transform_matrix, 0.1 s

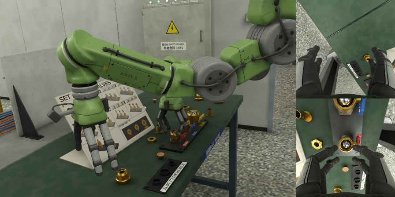R 429 -56 77, 0 0 -100, -100 0 0, 36, tips 19 -27 147, 18 25 147, -18 25 147, -18 -25 146. L 414 433 214, 0 0 -100, 86 -51 0, 126, tips 18 74 147, 18 -74 147, -18 -74 147, -18 74 147. Base. Camera -11 891 532, 48 -83 -29, -88 -48 -8
right matrix: -0.005 -1.000 0.000 0.429 -1.000 0.005 0.000 -0.056 0.000 0.000 -1.000 0.077; gripper: 0.036; thumb: 0.019 -0.027 0.147; index: 0.018 0.025 0.147; middle: -0.018 0.025 0.147; ring: -0.018 -0.025 0.146
left matrix: 0.507 0.862 0.001 0.414 0.862 -0.507 -0.001 0.433 -0.001 0.001 -1.000 0.214; gripper: 0.126; thumb: 0.018 0.074 0.147; index: 0.018 -0.074 0.147; middle: -0.018 -0.074 0.147; ring: -0.018 0.074 0.147
base: 0.000 0.000 0.000

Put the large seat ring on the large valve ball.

right matrix: -0.005 -1.000 0.000 0.428 -1.000 0.005 0.000 -0.055 0.000 0.000 -1.000 0.085; thumb: 0.019 -0.026 0.147; index: 0.018 0.026 0.147; middle: -0.018 0.026 0.147; ring: -0.018 -0.026 0.147
left matrix: 0.507 0.862 0.001 0.414 0.862 -0.507 -0.001 0.433 0.000 0.001 -1.000 0.215
